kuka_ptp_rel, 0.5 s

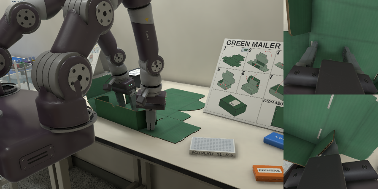R joints -5 39 7 119 28 13 -52, 409 -133 23, 5 11 -99, 51 -86 -7, 2. L joints -15 45 12 95 -8 16 19, 509 74 17, 20 -1 -98, -7 -100 0, 69. Torso joints 727. Base. Camera -295 -754 448, 69 65 -32, 67 -74 -6

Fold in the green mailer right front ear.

R: PTP_REL {A1 -9.19, A2 6.40, A3 -6.16, A4 -6.58, A5 -14.35, A6 10.14, A7 43.17}
R: GRIP(5.9)
L: GRIP(69.6)
